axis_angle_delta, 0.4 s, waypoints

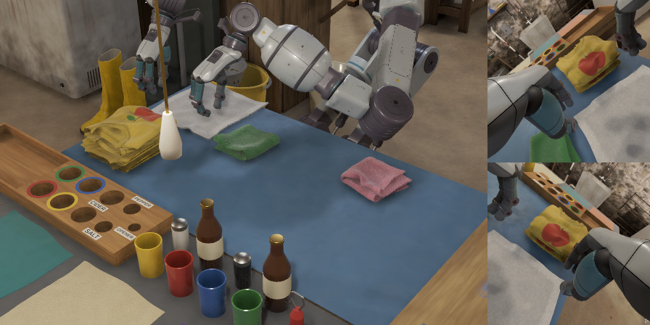R 802 -86 892, 3 1 -100, 95 31 3, 27, tips 21 34 153, 30 82 155, 6 82 154. L 760 121 890, 3 1 -100, -100 -4 -3, 27, tips 21 -34 153, 30 -82 154, 6 -82 154. Base. Camera 1728 1495 1805, -52 -66 -55, -78 63 -3

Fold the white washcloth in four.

right position: 2.0 -1.1 0.0; rotation: 0.11 0.01 0.99 1.3; gripper: 2.7; thumb: 0.0 0.1 0.0; index: 0.0 0.0 0.0; middle: 0.0 -0.1 0.0
left position: 2.4 -1.1 0.0; rotation: 0.32 0.01 0.95 0.5; gripper: 2.7; thumb: 0.0 -0.1 0.0; index: 0.0 0.0 0.0; middle: 0.0 0.0 0.0
base: -2.0 -0.3 0.8
